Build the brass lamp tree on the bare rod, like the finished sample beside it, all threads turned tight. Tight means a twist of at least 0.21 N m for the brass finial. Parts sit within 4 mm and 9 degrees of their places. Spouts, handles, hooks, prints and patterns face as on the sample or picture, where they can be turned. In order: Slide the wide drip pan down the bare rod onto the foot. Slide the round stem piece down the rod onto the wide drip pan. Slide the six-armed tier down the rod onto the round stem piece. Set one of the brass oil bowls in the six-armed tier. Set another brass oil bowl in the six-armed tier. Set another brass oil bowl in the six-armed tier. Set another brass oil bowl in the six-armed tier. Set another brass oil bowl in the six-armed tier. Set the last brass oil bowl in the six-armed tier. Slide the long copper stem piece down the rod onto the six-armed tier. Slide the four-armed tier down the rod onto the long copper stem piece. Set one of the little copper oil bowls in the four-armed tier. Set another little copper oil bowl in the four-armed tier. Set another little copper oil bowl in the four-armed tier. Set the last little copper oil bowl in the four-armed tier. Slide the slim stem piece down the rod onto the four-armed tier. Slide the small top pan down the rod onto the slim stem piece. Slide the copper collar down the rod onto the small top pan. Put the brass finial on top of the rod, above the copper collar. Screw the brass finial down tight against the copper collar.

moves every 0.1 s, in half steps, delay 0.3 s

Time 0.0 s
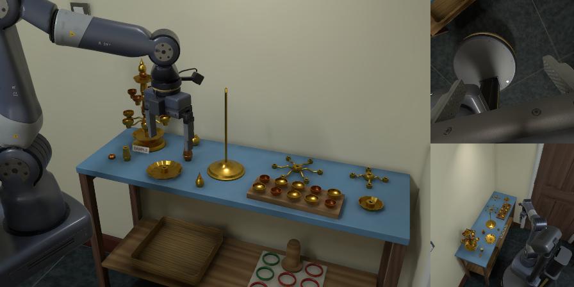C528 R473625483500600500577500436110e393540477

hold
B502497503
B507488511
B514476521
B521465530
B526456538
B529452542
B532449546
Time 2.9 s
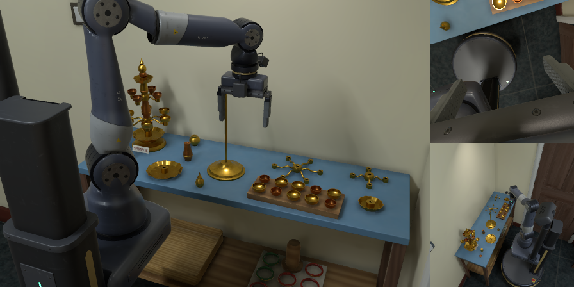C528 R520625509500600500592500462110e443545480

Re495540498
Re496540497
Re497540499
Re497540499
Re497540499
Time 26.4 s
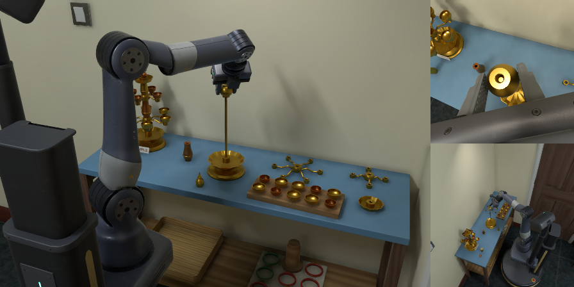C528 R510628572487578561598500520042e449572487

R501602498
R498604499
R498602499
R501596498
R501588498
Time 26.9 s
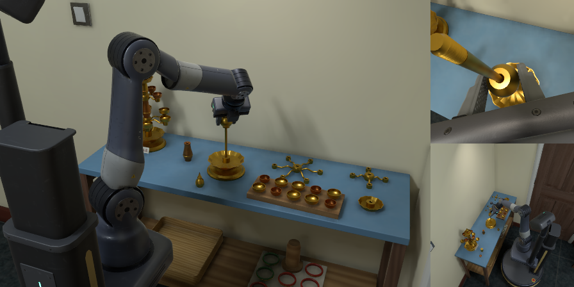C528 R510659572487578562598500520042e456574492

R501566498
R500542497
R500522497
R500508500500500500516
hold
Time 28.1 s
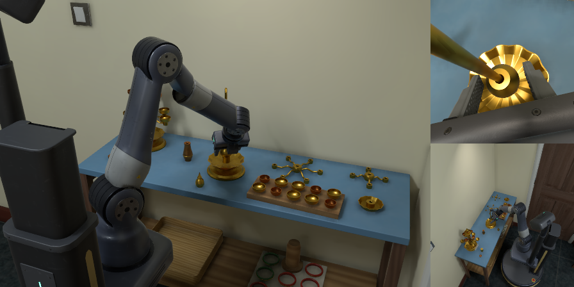C528 R510681572487578561598500520058e466578499

R525466451501502498488
R548468446
R570476450502500501500
R589488465
R598498479
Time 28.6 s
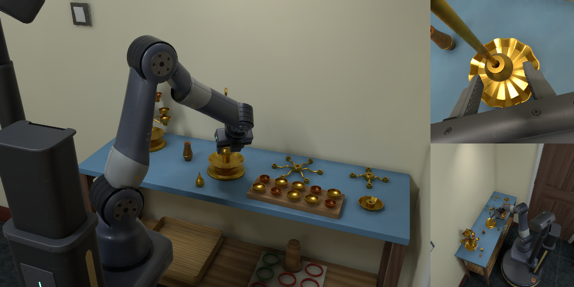C528 R513675564488578562598500519055e463576494

R601504486502498501500
R601506489
R600510493503500500500
R600516500
R600524510503498500500
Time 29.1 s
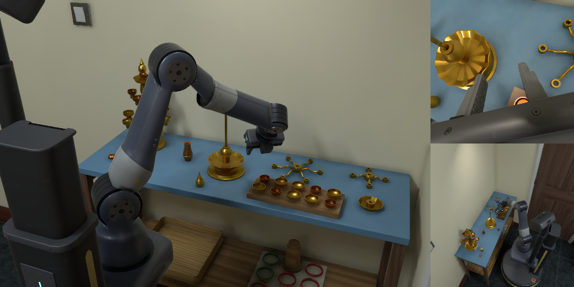C528 R540672555487577563598501520046e482584494

R593532520504498498500
R578542529504498498500
R559544535503498500500
R532536531503500500500
R509522522
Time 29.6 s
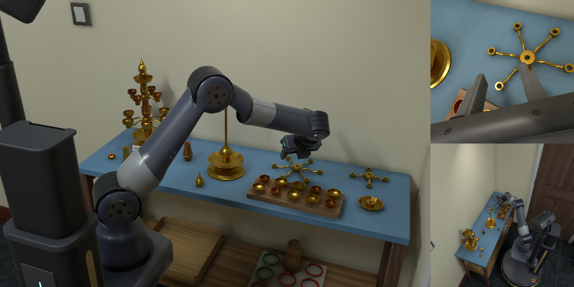C528 R564678557486575564598500521046e499598497

R500508510
R499502502
hold
hold
R496502505
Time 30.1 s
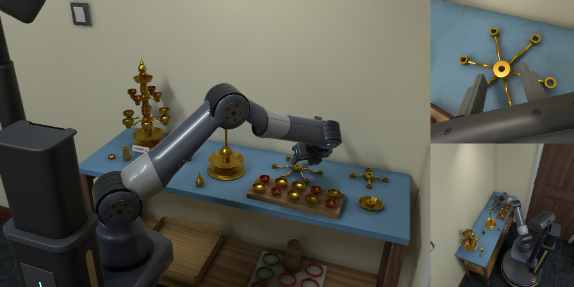C528 R573686563485574565598500522046e507609501

R493506512
R492518521
R491526526500502500500
R492528521
R496524512
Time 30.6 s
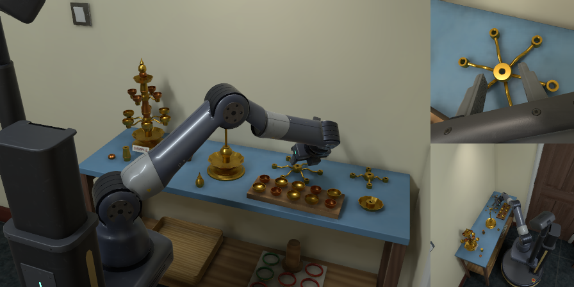C528 R572688566486574565598500522046e507610503

R498516506
R499506502
R497502500
hold
hold
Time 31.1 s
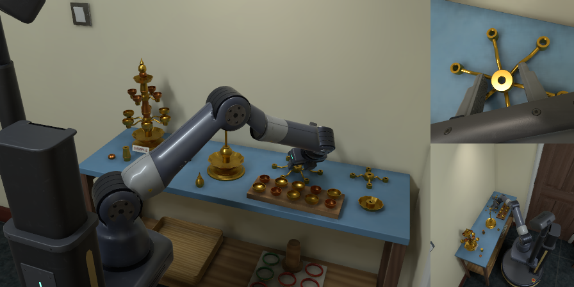C528 R571694569486574565598500521046e508612505

R498498499500500500460
R498498499500500500460
R498498499500500500460
R498498499500500500466
hold
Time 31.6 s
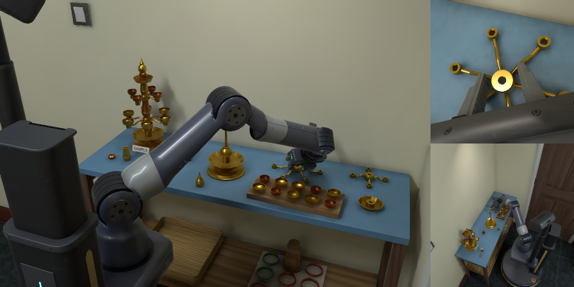C528 R571695569486574565598500521038e508612505

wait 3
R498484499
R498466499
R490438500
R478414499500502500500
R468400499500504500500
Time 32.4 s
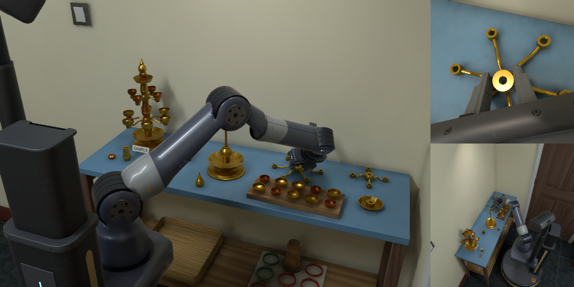C528 R571694569486574565598500521030e508612505

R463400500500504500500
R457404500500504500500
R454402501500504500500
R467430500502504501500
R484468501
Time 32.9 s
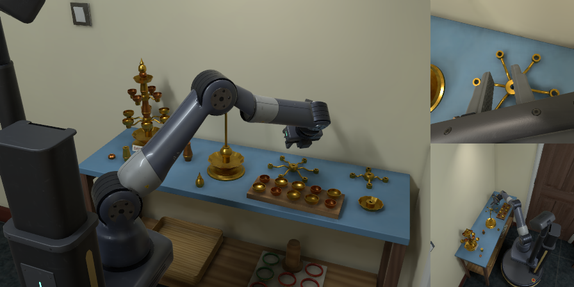C528 R564669569488575566598500518018e495595501

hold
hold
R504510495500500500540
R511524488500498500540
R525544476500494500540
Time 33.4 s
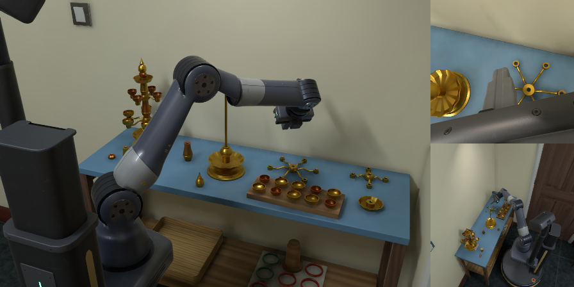C528 R558657570489574566599500516000e489591500

R537560468498490499538
R542572464498484499500
R541576469500482500500
R530576483500484500500
R516564502501488498500
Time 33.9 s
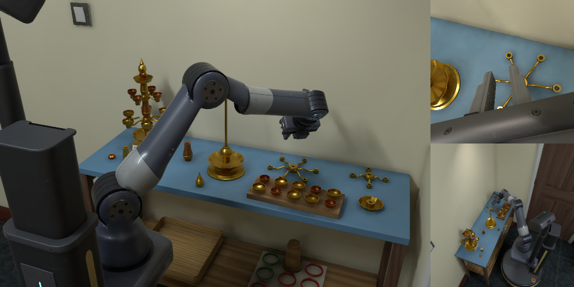C528 R564666565487574565598500520026e496596500

R504546511
R496528512500498500500
R494510508
R498502503
hold
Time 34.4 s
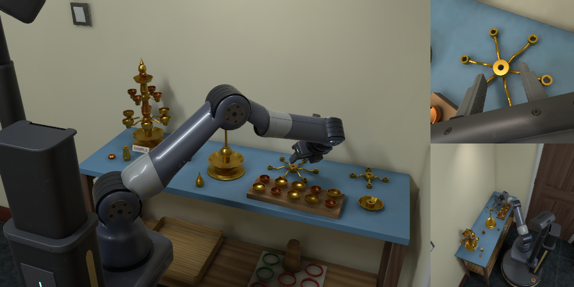C528 R571685562478574563595500532046e508610501

hold
R496502505
R493506510
R488516519
R486524525500502500500
R487528520
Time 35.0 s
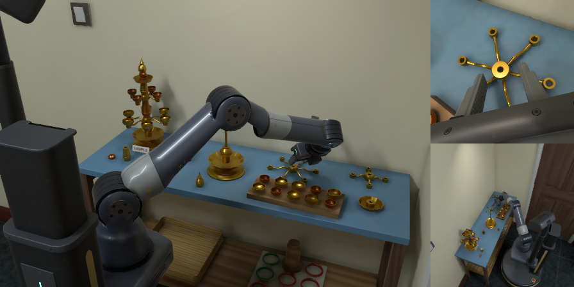C528 R570687564478574563595500533046e508611502

R492524511
R495518506
hold
R498502499
R498500499500500500460
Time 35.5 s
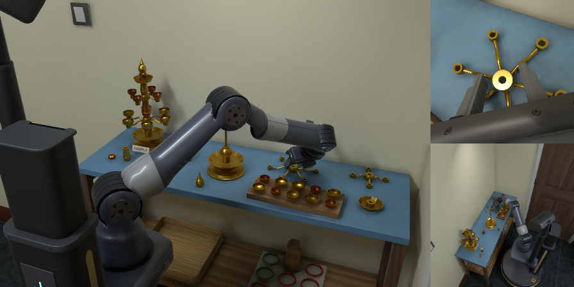C528 R567693569479574563595500532046e508613505

R498498499500500500460
R498498499500500500460
R498498499500500500463
hold
hold
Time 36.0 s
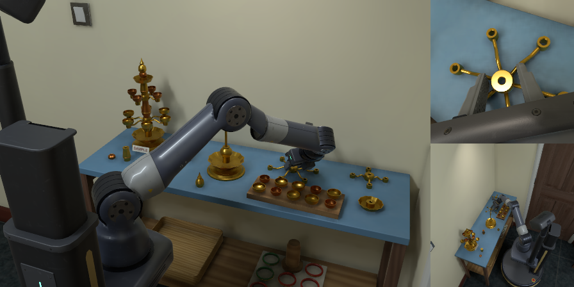C528 R567694569479574563595500532032e509613505

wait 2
R498484499
R498466499
R493438500501502498500
R483416500
R476402499500504500500
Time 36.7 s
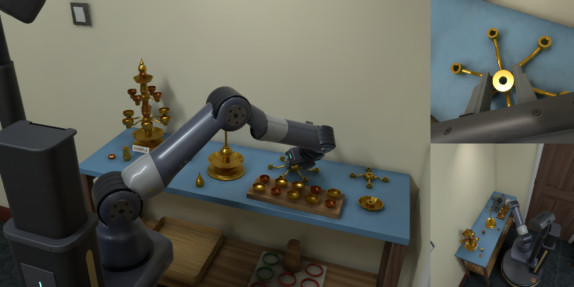C528 R567691569479574563595500532030e508612505

R470396500500506500500
R467394500500506500500
R464396501500506500500
R463398500502506501500
R463398500502506501500
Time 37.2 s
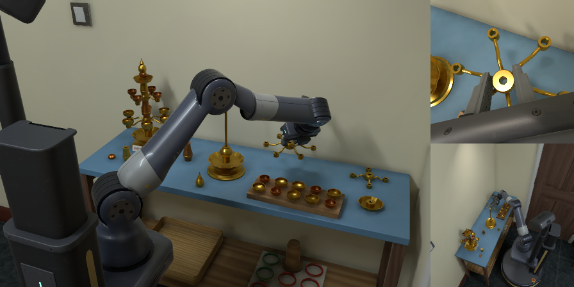C528 R561666569482575564596500527030e496597502

R460400500500506500500
R457402500500506500500
R454402501500506500500
R453404499500508500500
R444406501500508500500
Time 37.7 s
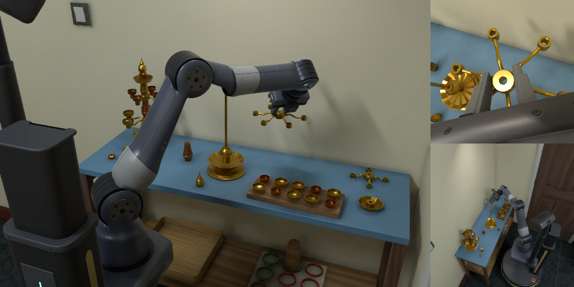C528 R550638570486574565598500521030e481585498

R440412500500508500500
R432418501502510501500
R423430502502510501500
R412448504500512500500
R406470505500512500500
